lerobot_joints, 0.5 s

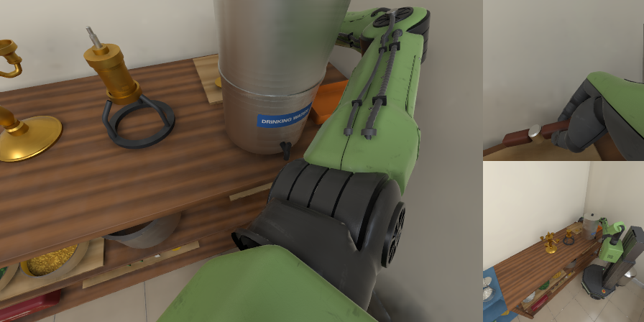R joints -30 98 53 19 166, 509 -728 53, 72 29 -63, 45 -89 11, 7, tips 15 29 124, 16 57 125, 6 44 64, -10 41 57. Torso joints 426. Base. Camera 95 -56 409, 35 -44 -83, -78 -63 0
{"j1.pos": -29.6, "j2.pos": 97.7, "j3.pos": 53.4, "j4.pos": 18.9, "j5.pos": 166.0, "grip.pos": 7, "thumb_x.pos": 15.2, "thumb_y.pos": 28.8, "thumb_z.pos": 124.4, "index_x.pos": 15.9, "index_y.pos": 57.2, "index_z.pos": 125.3, "middle_x.pos": 6.3, "middle_y.pos": 44.2, "middle_z.pos": 64.4, "ring_x.pos": -9.8, "ring_y.pos": 41.3, "ring_z.pos": 56.9, "t1.pos": 425.9, "forward.pos": 0.0, "left.pos": 0.0, "turn_left.pos": 0.0}

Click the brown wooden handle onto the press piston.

{"j1.pos": -29.6, "j2.pos": 97.4, "j3.pos": 53.6, "j4.pos": 18.7, "j5.pos": 165.7, "grip.pos": 0, "thumb_x.pos": 18.3, "thumb_y.pos": 53.0, "thumb_z.pos": 115.9, "index_x.pos": 19.9, "index_y.pos": 35.7, "index_z.pos": 115.9, "middle_x.pos": 6.3, "middle_y.pos": 44.7, "middle_z.pos": 63.3, "ring_x.pos": -10.8, "ring_y.pos": 42.9, "ring_z.pos": 55.3, "t1.pos": 462.3, "forward.pos": 0.0, "left.pos": 0.0, "turn_left.pos": 0.0}
